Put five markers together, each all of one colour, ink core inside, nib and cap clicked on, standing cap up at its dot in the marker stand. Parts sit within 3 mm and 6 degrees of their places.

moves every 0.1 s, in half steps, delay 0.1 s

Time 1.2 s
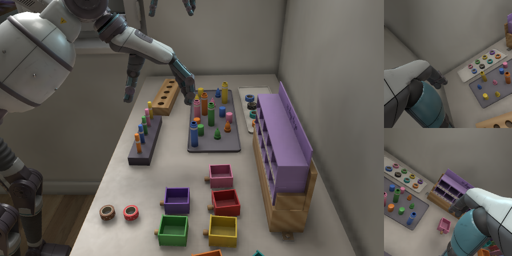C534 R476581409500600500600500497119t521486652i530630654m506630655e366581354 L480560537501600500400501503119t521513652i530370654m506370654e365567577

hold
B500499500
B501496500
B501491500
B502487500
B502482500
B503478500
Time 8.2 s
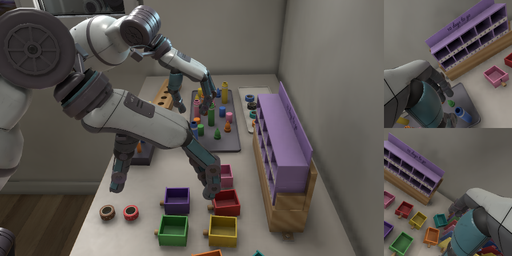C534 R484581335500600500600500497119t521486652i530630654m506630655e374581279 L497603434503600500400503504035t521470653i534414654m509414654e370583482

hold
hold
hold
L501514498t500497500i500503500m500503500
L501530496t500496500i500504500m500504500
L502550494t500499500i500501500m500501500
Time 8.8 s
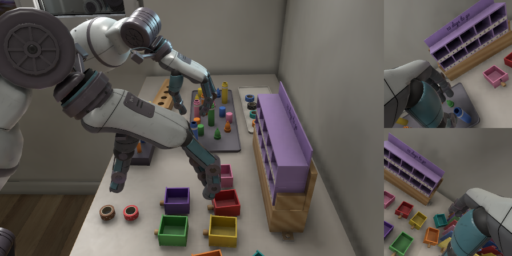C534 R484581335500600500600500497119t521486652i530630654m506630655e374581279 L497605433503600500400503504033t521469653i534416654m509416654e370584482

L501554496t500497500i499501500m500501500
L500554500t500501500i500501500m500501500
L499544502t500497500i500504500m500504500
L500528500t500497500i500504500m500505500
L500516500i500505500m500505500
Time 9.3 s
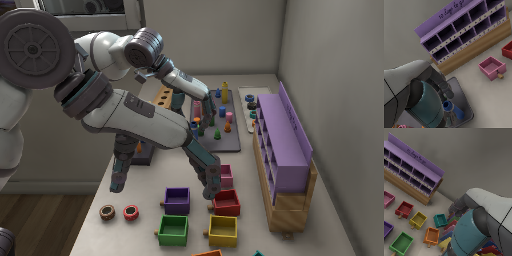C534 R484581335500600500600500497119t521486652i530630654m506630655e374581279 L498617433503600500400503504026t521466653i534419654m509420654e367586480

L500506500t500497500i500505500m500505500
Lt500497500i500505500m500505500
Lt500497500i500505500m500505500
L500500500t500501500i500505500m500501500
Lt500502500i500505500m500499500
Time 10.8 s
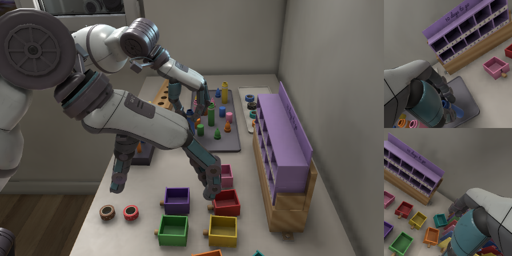C534 R484581334500600500600500497119t521486652i530630654m506630655e374581279 L494609439503600500400503504012t522461653i534431654m510426655e365585484

L452460593t500490497i499504499m499508497
L451468595499498502500t500489497
L451476595
L450484597
L450494599
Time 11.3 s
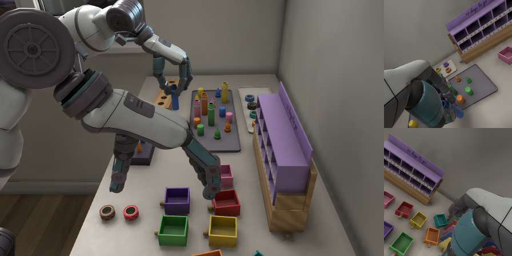C534 R484581335500600500600500497119t521486652i530630654m506630655e374581279 L482601462503600500400503503011t522461653i533432654m509427655e352580500

L450502599500498500500
L452514592
L458524581
L469528561500498500500
L480528542
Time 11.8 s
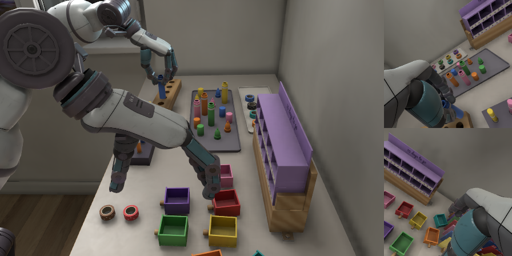C534 R484581335500600500600500497119t521486652i530630654m506630655e374581279 L470603484504600500400504502011t522461653i533432654m509427655e335573514

L490520522
L497510508
L500502500501500503500
hold
L500500500
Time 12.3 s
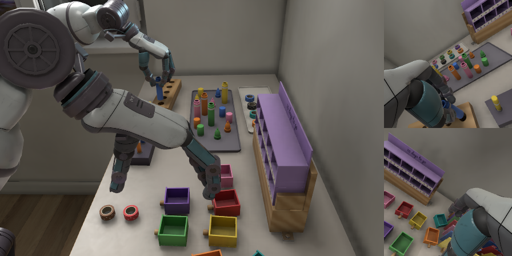C534 R484581335500600500600500497119t521486652i530630654m506630655e374581279 L468606488503600500400503501011t522461653i533432654m509427655e330572516

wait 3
L500500500
hold
hold
L499508502
L501516504
L501522503t499490497i500503499
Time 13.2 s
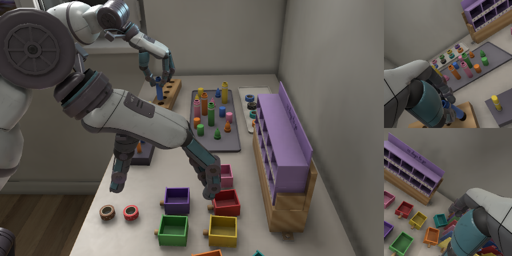C534 R484581335500600500600500497119t521486652i530630654m506630655e374581279 L468607488503600500400503501011t522461653i533432654m509427655e331572516

L500522500
L499526496503500499500
L499530496507500498500
L500532494509500499500
L499530496507500498500t499492498i499501499m500506497
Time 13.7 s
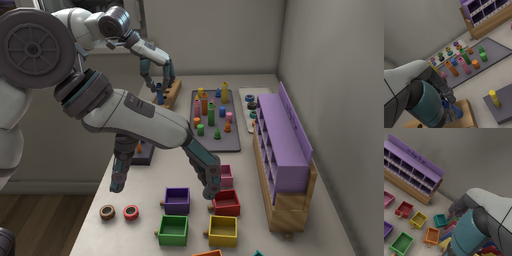C534 R484581335500600500600500497119t521486652i530630654m506630655e374581279 L468613488503600502400503501011t522461653i534432654m509427655e330574514

L499524497t500497499i500501500m500502499
L500514500t500501500i500499500m500499500
hold
Lt500501500i500499500m500499500
Lt500501500i500499500
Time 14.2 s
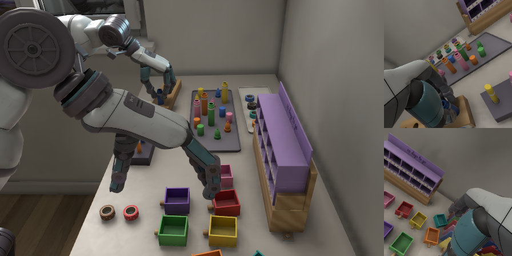C534 R484581335500600500600500497119t521486652i530630654m506630655e374581279 L468618488504600505400504501014t522462653i534431654m509425655e329576512

Lt500503500i500496500m500497500
Lt500505500i500492500m500493499
Lt500504500i500491500m500495499
Lt500501500i500493501
L500494500t500501500i500495501m500499500
L500476500t500504500i500493500m500495500
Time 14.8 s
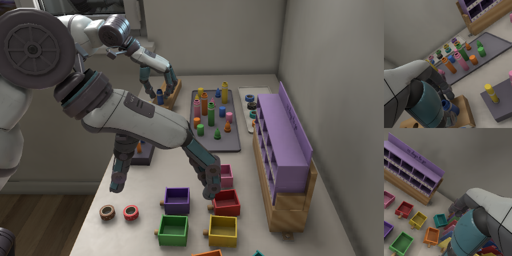C534 R484581335500600500600500497119t521486652i530630654m506630655e374581279 L468618488504600505400504501027t521467653i534421654m509419654e329576512

L505452497i500494500
L518428489500496500500t500502500
L538420475499494502500
L565436458497492501500
L586460445497492501500
